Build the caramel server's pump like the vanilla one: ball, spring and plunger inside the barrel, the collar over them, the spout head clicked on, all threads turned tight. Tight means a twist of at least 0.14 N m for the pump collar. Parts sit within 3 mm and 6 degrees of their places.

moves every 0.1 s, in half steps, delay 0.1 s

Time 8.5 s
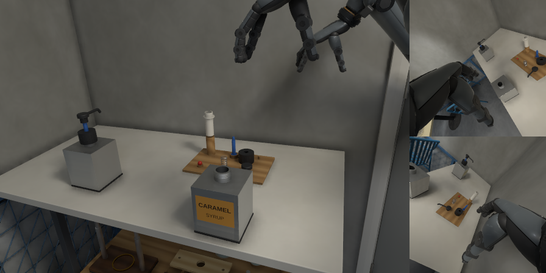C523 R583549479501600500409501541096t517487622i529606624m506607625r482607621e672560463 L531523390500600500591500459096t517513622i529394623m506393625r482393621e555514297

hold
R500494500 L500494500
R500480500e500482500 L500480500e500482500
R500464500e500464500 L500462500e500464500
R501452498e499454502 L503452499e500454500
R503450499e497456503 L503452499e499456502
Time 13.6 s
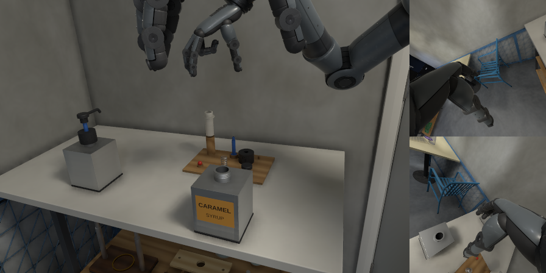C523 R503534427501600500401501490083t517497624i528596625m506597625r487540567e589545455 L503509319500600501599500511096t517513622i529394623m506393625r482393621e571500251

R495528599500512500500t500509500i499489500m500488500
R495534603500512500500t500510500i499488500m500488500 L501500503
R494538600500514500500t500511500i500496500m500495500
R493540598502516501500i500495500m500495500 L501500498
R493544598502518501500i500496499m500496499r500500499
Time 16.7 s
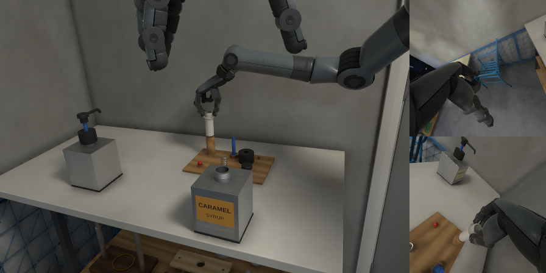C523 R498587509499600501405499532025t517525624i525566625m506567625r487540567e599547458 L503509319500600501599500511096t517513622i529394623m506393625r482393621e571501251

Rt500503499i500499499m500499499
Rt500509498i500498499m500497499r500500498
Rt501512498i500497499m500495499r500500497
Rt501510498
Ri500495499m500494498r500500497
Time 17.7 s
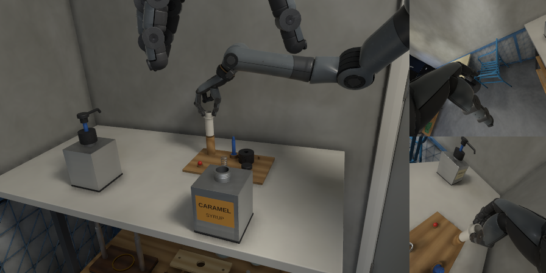C523 R498587509499600501405499532021t517527624i525564625m506566625r487540561e599547458 L503509320500600501599500511096t517513622i529394623m506393625r482393621e571501251

R500446500
R499422502i500496499r500501498
R502412501
R502410496
R501414487497502501500r500501499
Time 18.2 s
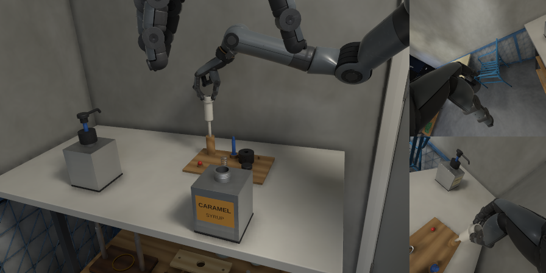C523 R498572509499600501405498532021t517527624i525564625m506566624r487541557e599544461 L503509320500600501599500511096t517513622i529394623m506393625r482393621e571501251

R503422460
R506432433497500501500
R510446410496500500500
R511454399495500502500t501511497i500495499m500494498r500501500
R511462393493500501500t501512497m500493498
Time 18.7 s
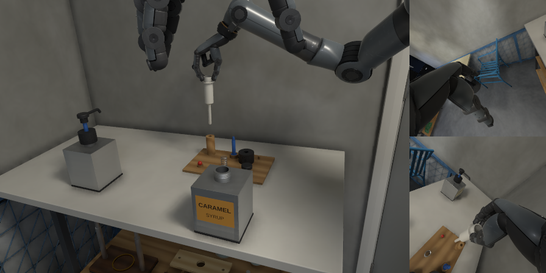C523 R500552493497600498405498532021t517527624i525564625m506566624r487542557e600543462 L503509320500600501599500511096t517513622i529394623m506393625r482393621e571501251

R509468392493500501500t501513497
R509474392493500501500i500494498
R510476390493498501500m500493497
R511478389493498501500t501512497
R509480388493500501500
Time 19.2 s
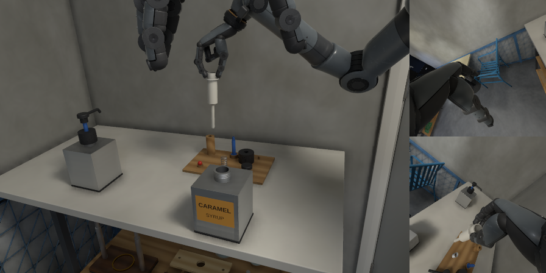C523 R502544464495600493405498532021t517527624i525563624m506565625r486543557e601549457 L503509320500600501599500511096t517513622i529394623m506393625r482393621e571500251

R511484389493500501500
R511488389492500503500
R509490388493500501500
R508494390493498501500
R509504392
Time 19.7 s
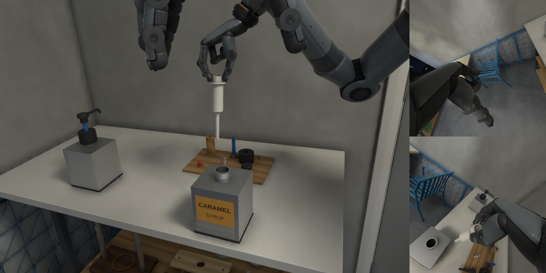C523 R505540434494599487405498532021t517527624i525563624m506565624r486543557e597553450 L503509320500600501599500511096t517513622i529394623m506393625r482393621e571500251

R509514403496500500500
R507526435496500500500
R503532469
R501524492t501510497i500496499m500494498
Rt500508498i500497499m500495498
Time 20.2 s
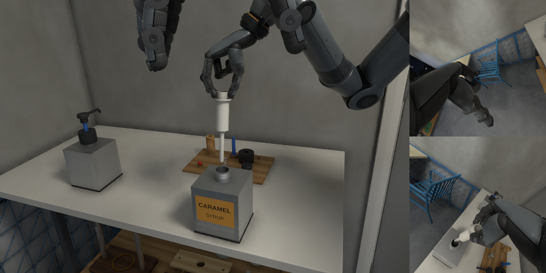C523 R507546416493599485405499532021t517527624i525563624m506565624r486543557e596556444 L503509319500600501599500511096t517513622i529394623m506393625r482393621e571501251

hold
hold
Rt501509498
hold
hold
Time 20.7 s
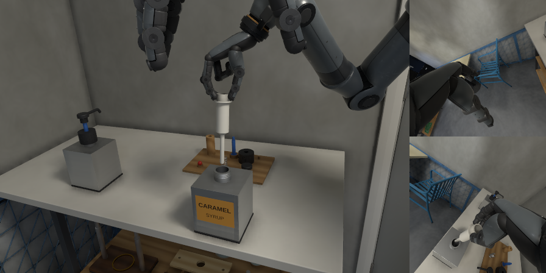C523 R507547416493599484405499532021t517527623i525564624m506565624r486543557e597557444 L503509319500600501599500511096t517513622i529394623m506393625r482393621e571501251

hold
hold
R501508498504500500500
R502520496506500501500
R501536494504500500500
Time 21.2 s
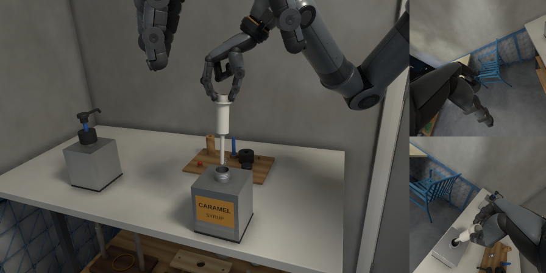C523 R507547416493599485405498532021t517527623i525564624m506565624r486543557e597557444 L503509320500600501599500511096t517513622i529394623m506393625r482393621e571501251

R499548493
R497554492e530506502
R499556493
R498548495
R498536495
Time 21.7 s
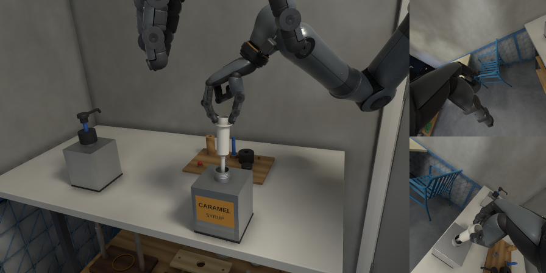C523 R506561414494599487405498532021t517527623i525564624m506565624r486543557e604558445 L503509320500600501599500511096t517513622i529394623m506393625r482393621e571500251

R500518496
R501506498
hold
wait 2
R500500500
R501504498
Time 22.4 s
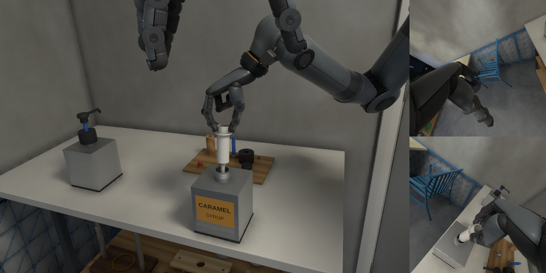C523 R506565414494599487405498532021t517527623i525564624m506565624r486543557e606559444 L503509320500600501599500511096t517513622i529394623m506393625r482393621e571500251

R499508497
R499508497
R499508497
R499510497
R501508498
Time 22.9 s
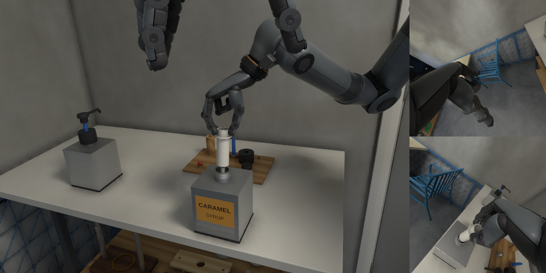C523 R506567413494599487405498532021t517527623i525564624m506565624r486543557e607559444 L503509320500600501599500511096t517513622i529394623m506393625r482393621e571500251

R501506498
R500506500
R500508500
R502508501
R501506503
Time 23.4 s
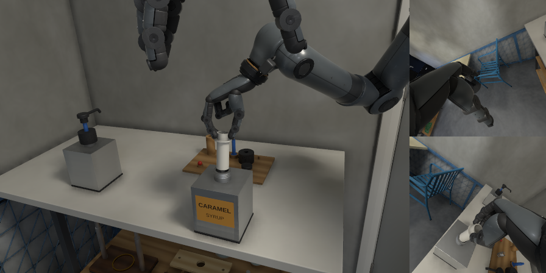C523 R506569413494599487405498532021t517527623i525564624m506565624r486543557e607560443 L503509320500600501599500511096t517513622i529394623m506393625r482393621e571500251

R500506500502500501500
R499504497504500500500
R498504495507500499500
R499504493508500497500
R499504493508500497500
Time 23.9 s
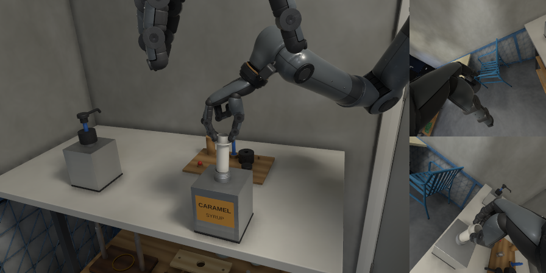C523 R506570412494599491405497532021t517527623i525564624m506565624r486543557e607560443 L503509320500600501599500511096t517513622i529394623m506393625r482393621e571500251

R497504492508500497500
R496502494507500499500
R499504493505500498500
R499504493506500496500
R499504493508500497500
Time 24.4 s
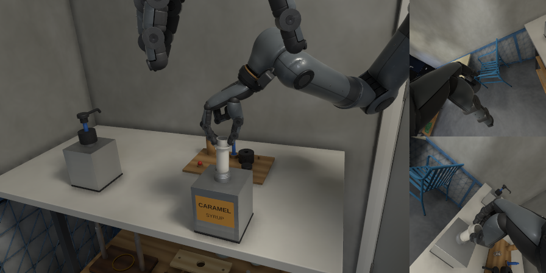C523 R505572411497600497405498532021t517527623i525564624m506565624r486543557e604559443 L503509320500600501599500511096t517513622i529394623m506393625r482393621e571500251

R498504495
R499508497503500499500
R501506498
hold
hold
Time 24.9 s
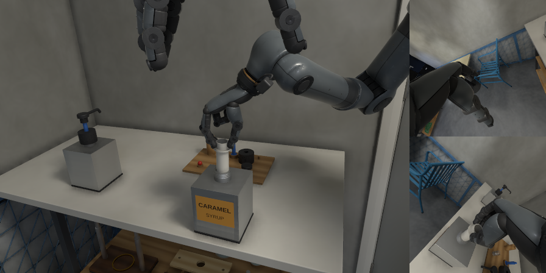C523 R505573410498600501405498532021t517527623i525564624m506565624r486543557e602559442 L503509320500600501599500511096t517513622i529394623m506393625r482393621e571500251

R500500500
hold
R500508500
R500520500
R500532500
R500538500
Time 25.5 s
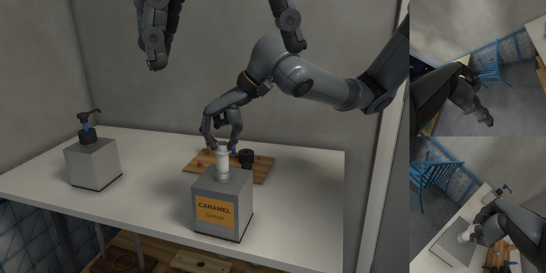C523 R505574410498600501405498532021t517527623i525564624m506565624r486543557e603559442 L503509319500600501599500511096t517513622i529394623m506393625r482393621e571500251

R500538500
R500538500
R501532498
R503524499
R503514499
